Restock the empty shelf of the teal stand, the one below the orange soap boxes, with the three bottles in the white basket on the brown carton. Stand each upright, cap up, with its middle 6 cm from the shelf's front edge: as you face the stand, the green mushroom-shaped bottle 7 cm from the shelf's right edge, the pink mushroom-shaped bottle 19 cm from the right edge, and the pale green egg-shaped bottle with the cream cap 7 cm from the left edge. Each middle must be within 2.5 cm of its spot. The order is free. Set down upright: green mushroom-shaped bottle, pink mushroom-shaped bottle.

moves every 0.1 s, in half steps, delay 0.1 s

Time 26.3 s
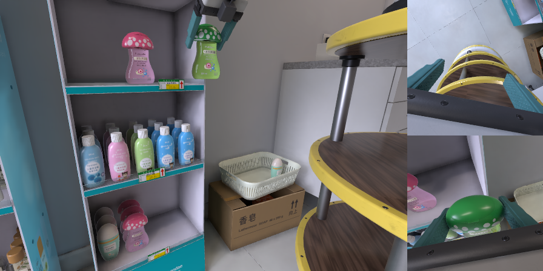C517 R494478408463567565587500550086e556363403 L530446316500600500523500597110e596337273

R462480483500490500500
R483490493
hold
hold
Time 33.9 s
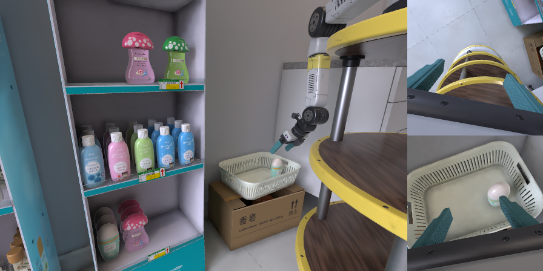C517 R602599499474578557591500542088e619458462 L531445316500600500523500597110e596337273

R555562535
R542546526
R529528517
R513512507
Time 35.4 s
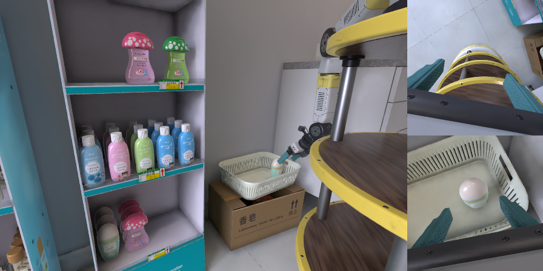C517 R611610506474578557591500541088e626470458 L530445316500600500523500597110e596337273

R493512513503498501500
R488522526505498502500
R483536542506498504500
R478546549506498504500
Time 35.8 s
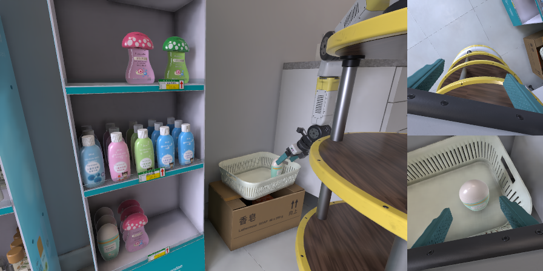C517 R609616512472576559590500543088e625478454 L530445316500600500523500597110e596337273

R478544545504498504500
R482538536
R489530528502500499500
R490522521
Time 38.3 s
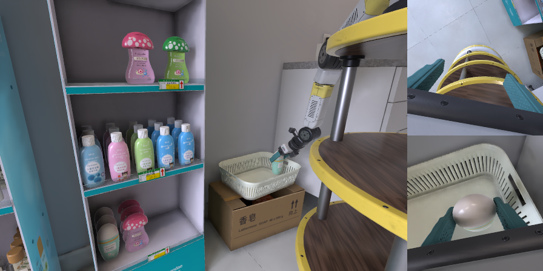C517 R604606521471574560590500543068e623471458 L530445316500600500523500597110e596337273

R482392487
R473396478
R461402470
R450408462
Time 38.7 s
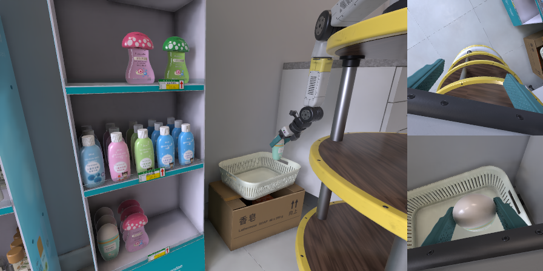C517 R598584516471574560590500544068e619446464 L530445316500600500523500597110e596337273

R444416454
R440420452e456424502
R437424451e453430496
R437426449500502500500e449432492
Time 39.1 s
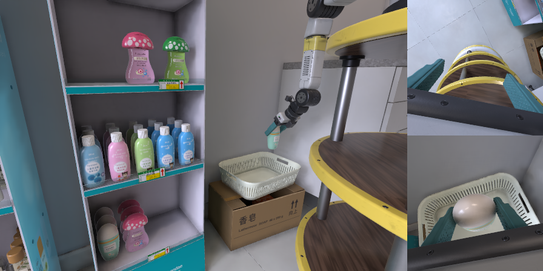C517 R585567506471574560590500544068e609429465 L530445316500600500523500597110e596337273

R437426449
R437426451
R439426450
R438426448
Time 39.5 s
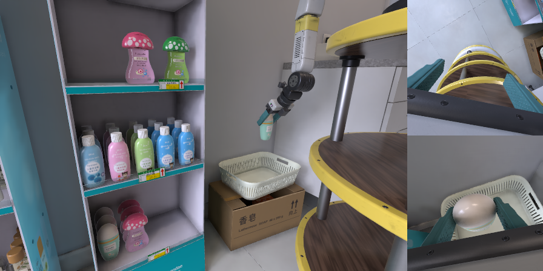C517 R573553496472575560590500543068e597413461 L530445316500600500523500597110e596337273

R440426447
R441428444
R442430442
R441430440503502501500e454442462
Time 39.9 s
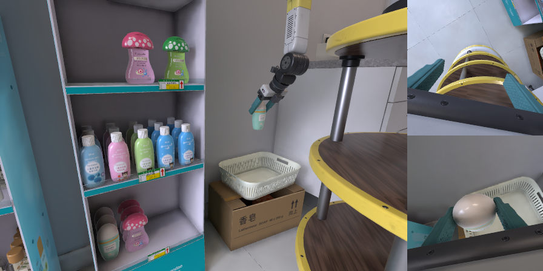C517 R559538484472575560590500543068e586398454 L530445316500600500523500597110e596337273

R444432436
R446434433
R447436430
R448438427
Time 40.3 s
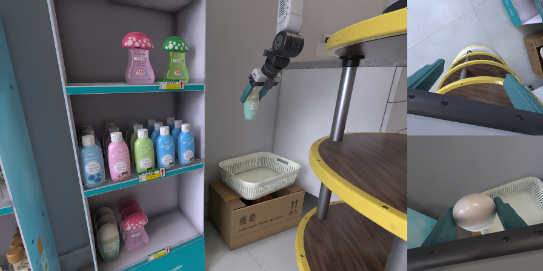C517 R545521468472574561591500542068e576385443 L530445316500600500523500597110e596337273

R451440424
R454442422
R456444417e471456441
R458448416
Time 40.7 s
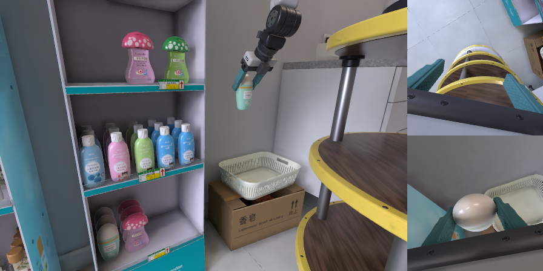C517 R536510453472574561591500542068e569374430 L530446316500600500523500597110e596337273

R461452412
R462454410
R460456411
R454460411e476478443
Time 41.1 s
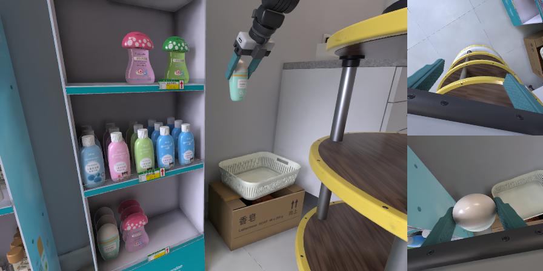C517 R527500434472574561591500542068e562366415 L530446316500600500523500597110e596337273

R443464417
R435470423498498501500
R425474430498496501500
R417476436500496500500
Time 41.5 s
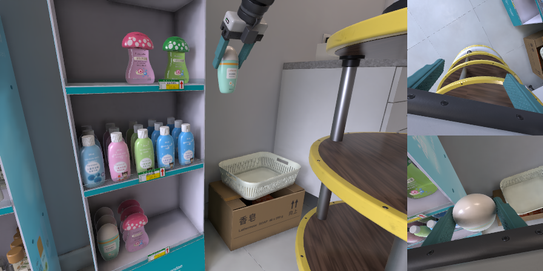C517 R511492414471574561590500543068e557363404 L530446316500600500523500597110e596337273

R412478441500496500500e468514471
R411480446501496502500
R410480449501494502500
R407480448
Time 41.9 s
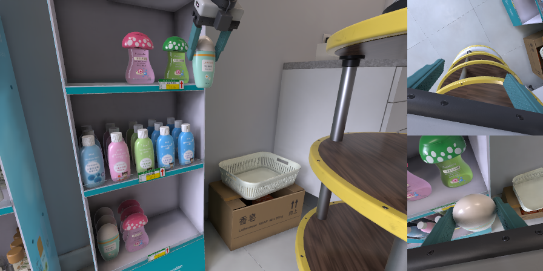C517 R494489403470574560589499545068e550367397 L530446316500600500523500597110e596337273

R409480447499496503500
R409482447499494503500
R410480449e461536475
R410480449500496500500
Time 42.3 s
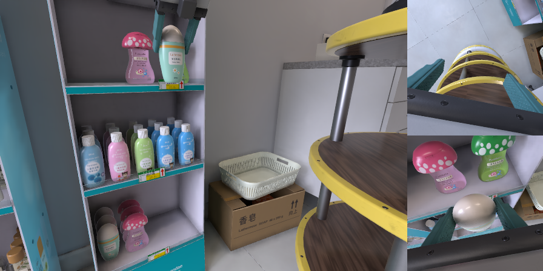C517 R473485392468574559588500548068e541373391 L530446316500600500523500597110e596337273

R410482449500494500500
R410482449501494502500
R413482452
R421482454499496503500
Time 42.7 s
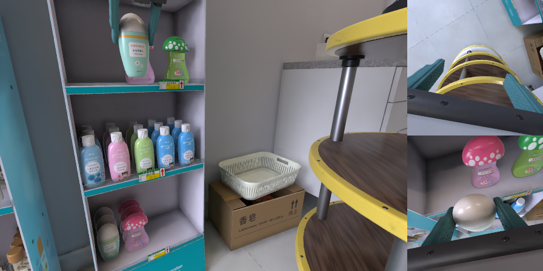C517 R450481379467574558586499550068e533382383 L530446316500600500523500597110e596337273

R441486467
R462490478501496502500
R484494490
R496496497
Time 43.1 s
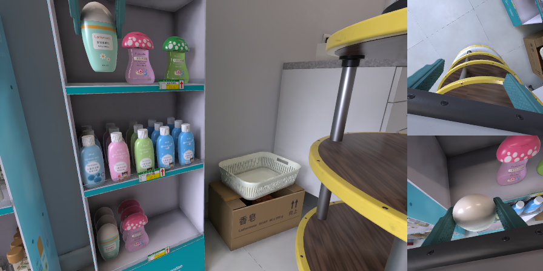C517 R441479374465574557585500552068e529387378 L530446316500600500523500597110e596337273

hold
hold
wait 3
R505496502
hold
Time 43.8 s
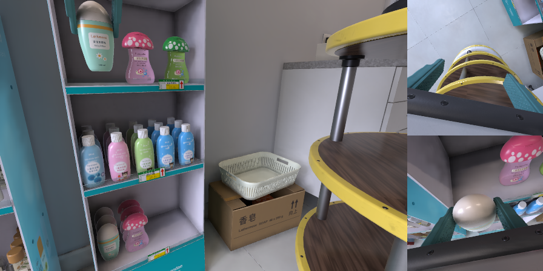C517 R441479374465574557585500553068e529386378 L530446316500600500523500597110e596337273

hold
hold
R492498515
R480498532
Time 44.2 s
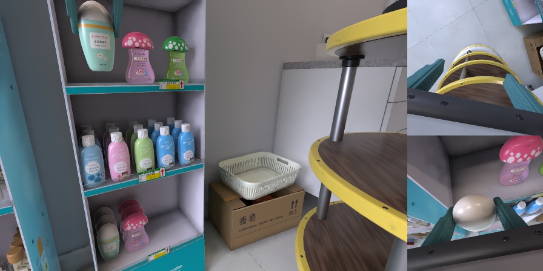C517 R439479376465574557585500552068e529387379 L530446316500600500523500597110e596337273

R470500551
R463500561
R460500567498500501500
R459500565498500501500
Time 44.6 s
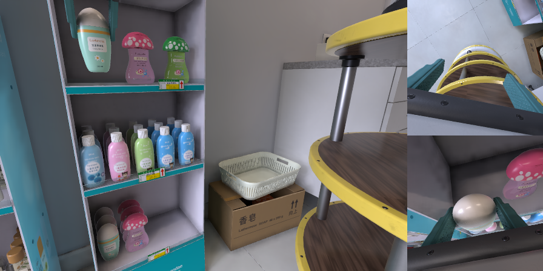C517 R430480390465574557585500552068e528391384 L530446316500600500523500597110e596337273

R466510557
R474524542
R484528530
R491526518
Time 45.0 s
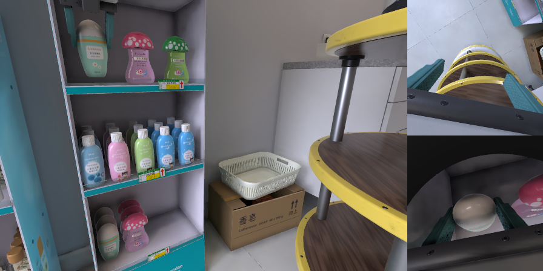C517 R425485398465574557585500552068e525398387 L530446316500600500523500597110e596337273

R497520508
R502516504
hold
hold
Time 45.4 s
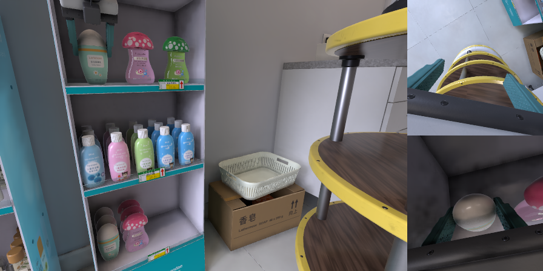C517 R424488399465574557585500552068e524400387 L530446316500600500523500597110e596337273

hold
R502504499500500500518
hold
hold
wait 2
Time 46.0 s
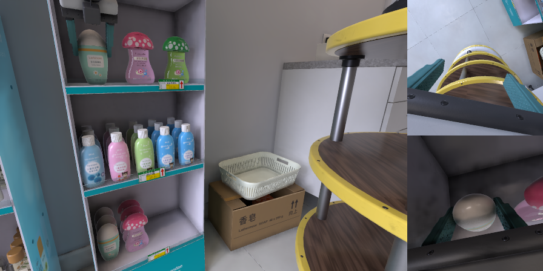C517 R424488399465574557585500552086e524401387 L530446316500600500523500597110e596337273

hold
R509496491
R519494475
R530490454
